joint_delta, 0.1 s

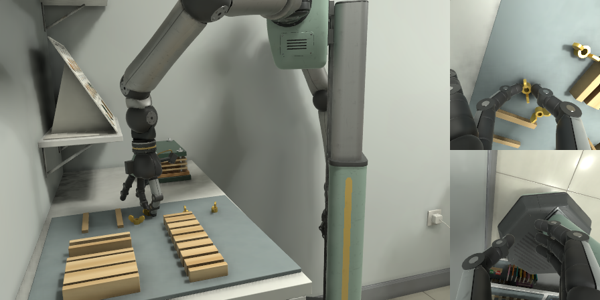R joints -26 15 -58 37 15 -11 -80, -99 -228 511, 1 0 -100, -71 71 -1, 31, tips 0 -25 145, 23 23 146, 0 24 147, -23 23 146. L joints 83 69 -122 98 -52 -7 78, 411 450 887, -1 0 -100, -78 63 1, 12, tips 0 18 146, 23 -100 132, 0 -11 146, -23 -101 130. Torso joints 893. Base. Camera 32 1357 1236, 19 -96 -21, -98 -19 -3

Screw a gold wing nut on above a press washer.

R499501500503500499500499t500500500i500500501m500499500r500500500 L498500500499507502498489t500484494i500505504m500518492r500506505 B500500500
